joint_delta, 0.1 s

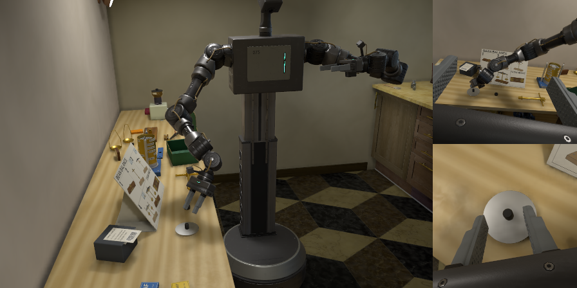R joints 40 35 -58 70 -27 -68 -60, 628 -429 889, 43 -50 -75, -76 -65 0, 44. L joints 56 62 -39 120 -32 36 -105, 454 170 1387, 1 -100 -7, -99 -1 -13, 110. Torso joints 923. Base. Camera 1932 -436 1637, -93 9 -35, 10 99 -3

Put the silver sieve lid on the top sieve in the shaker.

R506497487477513519494500 L500499500499500500500500 B500500500
